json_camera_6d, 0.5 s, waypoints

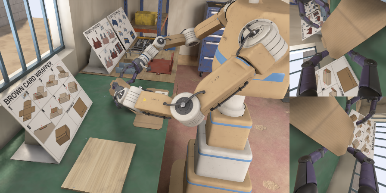R -111 -92 1234, -63 70 -33, -28 -61 -74, 51, tips 0 -34 146, 0 34 146. L -142 -9 1099, -35 -7 93, 15 98 13, 50, tips 0 34 146, 0 -33 147. Base. Camera 664, 2 -85 -52
{"right": {"position": [-0.111, -0.092, 1.234], "rotation": [0.722, 0.376, -0.581, -0.281, -0.608, -0.743], "gripper": 0.051, "thumb": [0.000, -0.034, 0.146], "index": [0.000, 0.034, 0.146]}, "left": {"position": [-0.142, -0.009, 1.099], "rotation": [0.924, -0.186, 0.333, 0.151, 0.980, 0.129], "gripper": 0.050, "thumb": [0.000, 0.034, 0.146], "index": [0.000, -0.033, 0.147]}, "base": [0.000, 0.000, 0.000]}

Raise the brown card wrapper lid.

{"right": {"position": [-0.090, -0.112, 1.218], "rotation": [0.723, 0.374, -0.580, -0.280, -0.609, -0.742], "gripper": 0.048, "thumb": [0.000, -0.031, 0.145], "index": [0.000, 0.034, 0.146]}, "left": {"position": [-0.121, -0.029, 1.082], "rotation": [0.925, -0.187, 0.330, 0.151, 0.980, 0.131], "gripper": 0.050, "thumb": [0.000, 0.034, 0.146], "index": [0.000, -0.033, 0.147]}, "base": [0.000, 0.000, 0.000]}
